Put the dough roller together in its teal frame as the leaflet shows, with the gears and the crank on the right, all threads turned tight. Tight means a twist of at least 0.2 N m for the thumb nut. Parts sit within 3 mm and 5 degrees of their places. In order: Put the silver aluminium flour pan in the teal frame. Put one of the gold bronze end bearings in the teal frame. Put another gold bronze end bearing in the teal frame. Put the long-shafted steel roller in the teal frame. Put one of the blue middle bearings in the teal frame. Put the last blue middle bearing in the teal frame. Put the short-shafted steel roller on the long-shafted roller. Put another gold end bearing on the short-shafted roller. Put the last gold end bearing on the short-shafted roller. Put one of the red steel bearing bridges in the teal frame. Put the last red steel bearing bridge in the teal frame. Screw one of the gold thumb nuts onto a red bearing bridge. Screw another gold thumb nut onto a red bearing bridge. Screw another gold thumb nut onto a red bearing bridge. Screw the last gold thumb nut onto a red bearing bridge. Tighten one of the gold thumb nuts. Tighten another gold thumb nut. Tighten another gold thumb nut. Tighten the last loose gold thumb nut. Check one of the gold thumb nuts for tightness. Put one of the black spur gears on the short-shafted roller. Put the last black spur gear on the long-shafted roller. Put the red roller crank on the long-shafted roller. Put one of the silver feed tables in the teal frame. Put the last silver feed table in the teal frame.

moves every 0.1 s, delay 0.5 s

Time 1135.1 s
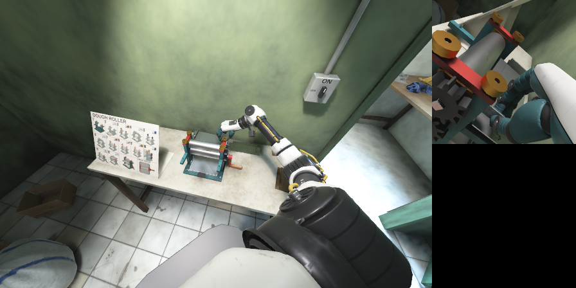C548 R509642389471596503405470511000t518537625i522551623m508550620r490540566l479539560e572604313 E466547

R500498498501495501500
R500498498500495500500
R500498498500495500500
R500498498500495500500
R500497497500495500500
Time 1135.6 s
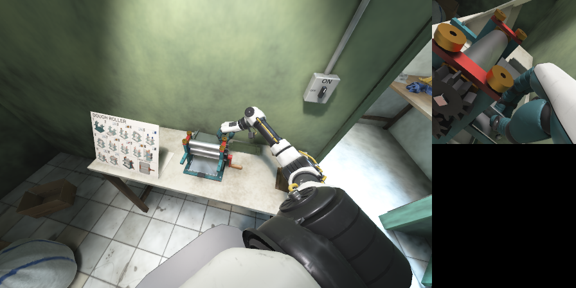C548 R509644389470595503405470509000t518537625i522551623m508550620r490540566l479539560e571605312 E466547

R500497498500495500500
R500498498
R499499498500500498500
R499498498500502497500
R499498498500501498500
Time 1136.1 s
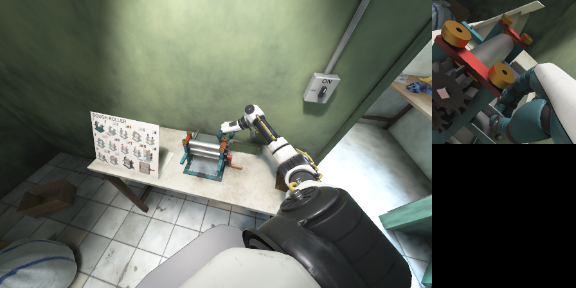C548 R509644389470595501405470501000t518537625i522551623m508550620r490540566l479539560e568604314 E466547

hold
hold
R500498498500500500500t500512496i499492496m498494496
Rt500504499i500497499m499498499
Rt500499500i500501500m500501500
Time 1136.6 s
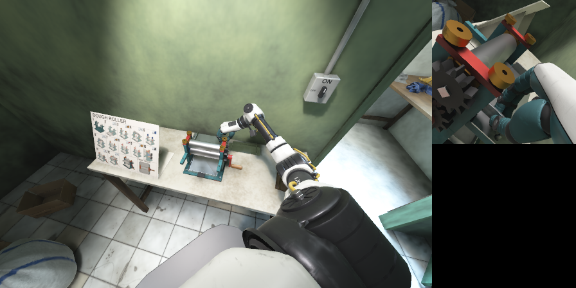C548 R509644389473596500404473499000t518537625i522552623m507549619r490540566l479539560e566605315 E466547

Rt500497500i500503500m501503500
Rt500497500i500503500m501503500
hold
Rt500498500m501500500
Rt500498500i500499500m500499500
Rt500498500
Rt500498500
